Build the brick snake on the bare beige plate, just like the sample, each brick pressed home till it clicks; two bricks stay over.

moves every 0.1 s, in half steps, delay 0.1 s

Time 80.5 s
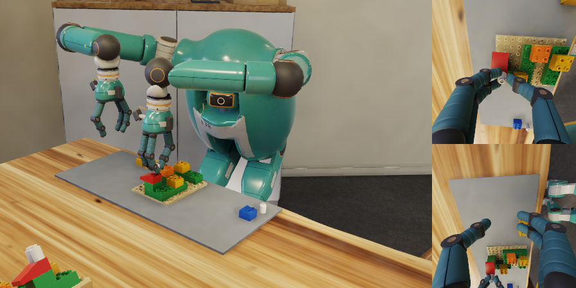C521 R429610554500600500561500580045t500469645i512530647m488530646e385554615 L467616508496600496561506579006t500512645i512489646m488489647e544561514

hold
L500504500
L500508500
L500512500
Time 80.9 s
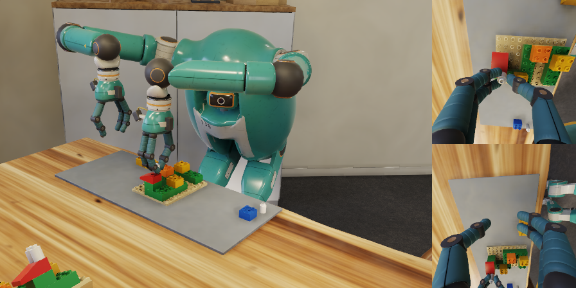C521 R429610554500600500561500580045t500469645i512530647m488530646e385554615 L467616508496600496561506579006t500512645i512489646m488489647e544562514

L500514500499500499500i500504499m500506498
hold
Lt500495499
hold
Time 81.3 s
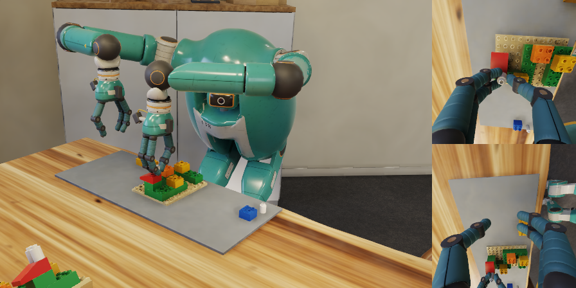C521 R429610554500600500561500580045t500469645i512530647m488530646e385554615 L467618508496600495561506579005t500512645i512489646m488489647e543562514

Lt500495498
Lt500492497i500505498m500508497
L500502500t500483492i500513495m500515494
L500500500t500483492
L500498500t500495498i500504499m500505499
Lt500502500i500498500m500498500
Lt500503500i500497500m500497500
Lt500504500i500496500m500496500
